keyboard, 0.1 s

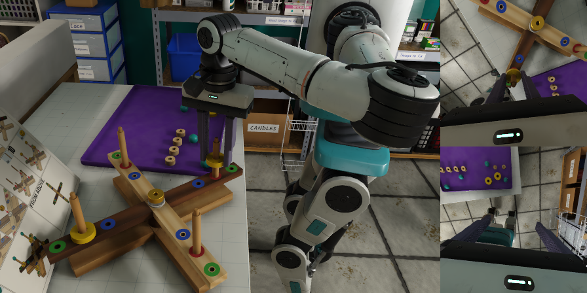R 163 221 1121, 0 100 0, 30 0 96, 128. L 6 442 596, 0 100 0, -94 0 35, 41. Base. Camera 568, 2 57 82, 100 -3 0

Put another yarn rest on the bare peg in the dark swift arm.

L> f7 x10
